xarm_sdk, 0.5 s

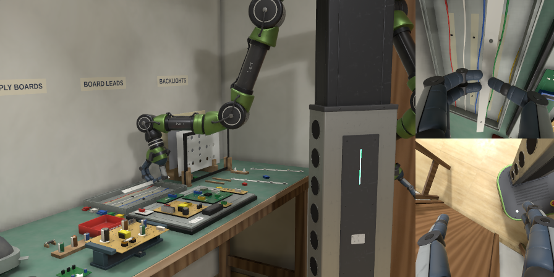R 50 -291 765, -36 -9 -93, 17 97 -16, 126, tips 0 -75 146, 12 74 147, -12 74 147. L 270 640 849, 19 21 -96, -65 -71 -28, 8, tips 0 14 129, 12 -12 131, -12 -12 131. Base. Camera -1396 683 1267, 98 -16 -15, -16 -99 -2
right.set_servo_cartesian([50.1, -291.2, 764.6, -170.1, -19.6, 166.6])
right.set_gripper_position(850)
right.move_thumb(0.0, -74.9, 145.6)
right.move_index(11.5, 73.7, 146.7)
right.move_middle(-11.5, 73.7, 146.7)
left.set_servo_cartesian([269.6, 640.2, 848.5, -163.9, 0.0, -42.2])
left.set_gripper_position(55)
left.move_thumb(0.0, 13.5, 129.5)
left.move_index(11.5, -11.7, 130.5)
left.move_middle(-11.5, -11.8, 130.6)
base.move(0.0, 0.0, 0.0)

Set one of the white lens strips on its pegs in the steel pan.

right.set_servo_cartesian([78.4, -255.1, 785.4, -182.6, -21.6, 170.6])
right.set_gripper_position(676)
right.move_thumb(0.0, -58.0, 145.1)
right.move_index(11.5, 56.2, 146.2)
right.move_middle(-11.5, 56.2, 146.2)
left.set_servo_cartesian([280.8, 609.9, 876.4, -152.8, -2.4, -31.9])
left.set_gripper_position(0)
left.move_thumb(0.0, 9.3, 127.4)
left.move_index(11.5, -9.2, 129.6)
left.move_middle(-11.5, -9.3, 129.5)
